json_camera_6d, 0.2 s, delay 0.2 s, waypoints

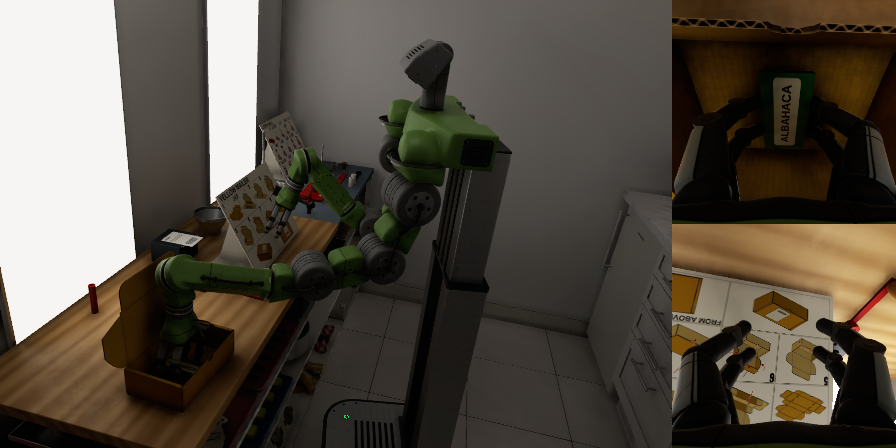R -205 7 1680, -44 82 37, -3 40 -92, 72, tips 18 -44 147, 18 44 147, -18 44 147, -18 -44 147. L -371 339 1215, -9 91 40, -31 36 -88, 49, tips 19 34 146, 18 -30 146, -18 -31 146, -18 34 146. Base. Camera 848, 8 -91 -40
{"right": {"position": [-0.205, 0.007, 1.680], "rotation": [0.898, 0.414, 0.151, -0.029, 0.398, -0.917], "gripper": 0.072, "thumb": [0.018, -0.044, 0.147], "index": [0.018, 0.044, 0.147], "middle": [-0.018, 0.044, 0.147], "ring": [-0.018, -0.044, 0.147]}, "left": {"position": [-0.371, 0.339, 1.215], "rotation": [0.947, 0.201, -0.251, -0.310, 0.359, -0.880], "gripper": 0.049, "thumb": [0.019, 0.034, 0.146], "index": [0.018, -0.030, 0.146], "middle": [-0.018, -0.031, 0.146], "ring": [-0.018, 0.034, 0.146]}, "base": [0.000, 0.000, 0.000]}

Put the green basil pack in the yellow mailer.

{"right": {"position": [-0.206, 0.008, 1.680], "rotation": [0.898, 0.414, 0.151, -0.029, 0.398, -0.917], "gripper": 0.072, "thumb": [0.018, -0.044, 0.147], "index": [0.018, 0.044, 0.147], "middle": [-0.018, 0.044, 0.147], "ring": [-0.018, -0.044, 0.147]}, "left": {"position": [-0.370, 0.341, 1.215], "rotation": [0.946, 0.202, -0.252, -0.312, 0.360, -0.879], "gripper": 0.046, "thumb": [0.019, 0.035, 0.146], "index": [0.018, -0.031, 0.146], "middle": [-0.018, -0.032, 0.146], "ring": [-0.018, 0.035, 0.146]}, "base": [0.000, 0.000, 0.000]}
